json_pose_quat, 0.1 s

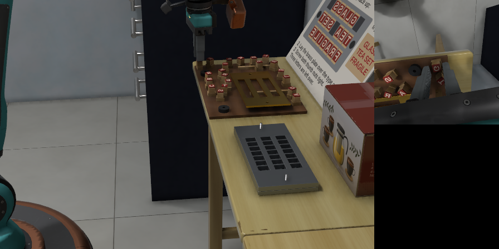R 527 471 49, 0 0 -100, -27 96 0, 23. Camera 613 -1014 606, -7 88 -46, 100 7 -2
{"arm": {"position": [0.527, 0.471, 0.049], "rotation": [0.000, 0.139, -0.990, 0.002], "gripper": 0.023}}

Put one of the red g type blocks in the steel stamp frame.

{"arm": {"position": [0.527, 0.471, 0.035]}}
